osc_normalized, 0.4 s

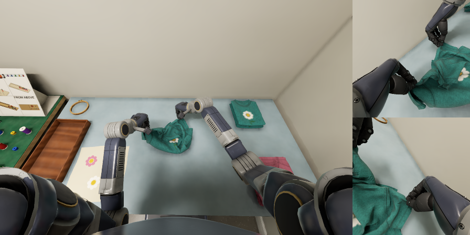R 560 -20 84, -4 9 -99, 78 62 2, 0, tips 13 41 125, 20 51 126, 4 52 126, -12 47 122, -27 48 109. L 466 158 124, 9 -12 -99, -98 18 -11, 0, tips 12 -42 124, 21 -46 124, 3 -54 126, -13 -47 121, -28 -49 109. Base. Head 0 55. Camera 106 0 734, 57 0 -82, 0 -100 0

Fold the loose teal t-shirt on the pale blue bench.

[-0.062, -0.270, 0.296, 0.077, -0.103, -0.198, 1.00, 0.007, 0.069, -0.041, -0.005, -0.039, -0.016, 0.005, -0.019, -0.009, 0.000, 0.000, 0.000, 0.000, 0.000, 0.000, 0.070, 0.035, 0.343, -0.022, -0.107, 0.002, 1.00, 0.000, 0.000, 0.000, 0.000, 0.000, 0.000, 0.000, 0.000, 0.000, 0.000, 0.000, 0.000, 0.000, 0.000, 0.000, 0.000, 0.000, 0.000, 0.000, 0.000]
